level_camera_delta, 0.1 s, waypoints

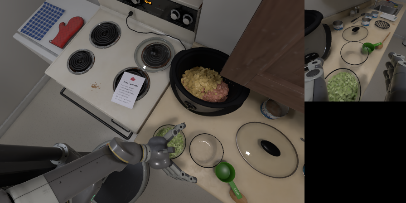R 49 688 11, 79 62 3, 4 0 -100, 152, tips 0 -103 170, 30 101 172, 0 100 172, -30 100 173. Camera 879, -11 94 31, 99 12 0

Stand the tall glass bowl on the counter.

done
